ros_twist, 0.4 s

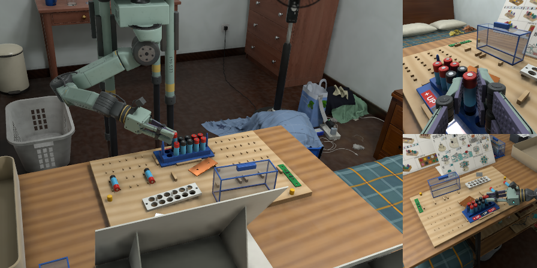R 694 -32 103, 61 75 -25, 78 -63 0, 17. Base. Camera 1818 -359 833, -79 31 -53, 34 94 4

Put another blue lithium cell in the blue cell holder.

twist: {linear: {x: 0.001, y: -0.002, z: -0.005}, angular: {x: -0.01, y: 0.00, z: 0.00}}
gripper: {position: 0.012}
cmd_vel: {linear: {x: 0.000, y: 0.000}, angular: {z: 0.000}}
